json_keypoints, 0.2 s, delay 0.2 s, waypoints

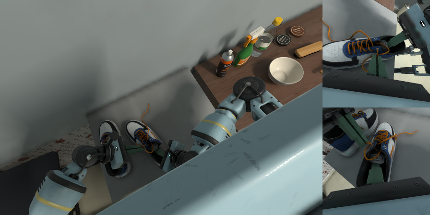R 394 8 74, 60 37 -71, 53 -85 0, 0. L 446 68 97, -29 -64 -71, -96 18 22, 3. Base. Camera 307 -37 744, 33 -11 -94, -59 -80 -11
{"right": {"points": [322.3, -36.0, 160.0, 388.5, 16.6, 74.3, 399.0, -0.4, 74.4]}, "left": {"points": [480.6, 145.2, 182.3, 435.2, 70.5, 99.3, 457.4, 66.4, 94.2]}, "base": [0.0, 0.0, 0.000]}

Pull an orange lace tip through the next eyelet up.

{"right": {"points": [314.5, -40.4, 166.1, 380.5, 12.6, 80.3, 391.1, -4.5, 80.3]}, "left": {"points": [480.5, 145.7, 181.8, 433.8, 71.3, 99.1, 458.7, 66.6, 93.3]}, "base": [-0.2, -0.3, -0.001]}
